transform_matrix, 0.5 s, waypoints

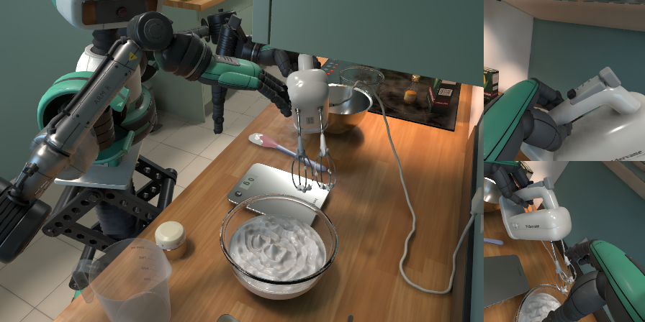R 380 -321 307, 25 5 -97, 94 21 25, 96, tips 15 -13 123, 21 106 124, 4 107 125, -13 107 122, -28 104 102. L 524 -142 285, 46 -72 -51, -88 -28 -40, 0, tips 14 -40 121, 22 -52 122, 6 -47 120, -10 -44 55, -22 -42 51. Base. Camera 346 -879 632, 3 80 -61, 100 -4 0
right matrix: -0.216 0.945 0.246 0.380 0.976 0.211 0.047 -0.321 -0.007 0.250 -0.968 0.307; gripper: 0.096; thumb: 0.015 -0.013 0.123; index: 0.021 0.106 0.124; middle: 0.004 0.107 0.125; ring: -0.013 0.107 0.122; little: -0.028 0.104 0.102
left matrix: -0.145 -0.876 0.460 0.524 -0.631 -0.276 -0.725 -0.142 0.762 -0.395 -0.513 0.285; gripper: 0.000; thumb: 0.014 -0.040 0.121; index: 0.022 -0.052 0.122; middle: 0.006 -0.047 0.120; ring: -0.010 -0.044 0.055; little: -0.022 -0.042 0.051
base: 0.000 0.000 0.000

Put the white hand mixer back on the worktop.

right matrix: 0.009 0.975 0.222 0.466 1.000 -0.005 -0.016 -0.269 -0.014 0.222 -0.975 0.358; index: 0.022 0.106 0.124; middle: 0.004 0.106 0.125; little: -0.028 0.104 0.103
left matrix: -0.029 -0.922 0.387 0.543 -0.313 -0.359 -0.879 -0.155 0.949 -0.147 -0.278 0.244; thumb: 0.018 -0.071 0.105; index: 0.020 -0.041 0.117; middle: 0.004 -0.028 0.103; ring: -0.010 -0.043 0.056; little: -0.021 -0.041 0.052
